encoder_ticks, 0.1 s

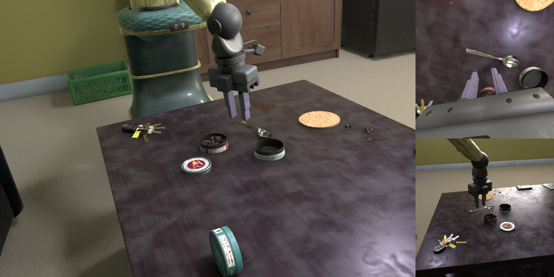R joints 16 68 38 87 -46 44 -86, 600 89 53, -6 9 -99, 82 58 0, 30. Torso joints 357. Camera 1437 -159 419, -88 17 -44, 24 96 -11
2225,2824,2485,3033,1528,2551,1067,30,357

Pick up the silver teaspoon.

2218,2830,2502,3037,1483,2570,951,30,357
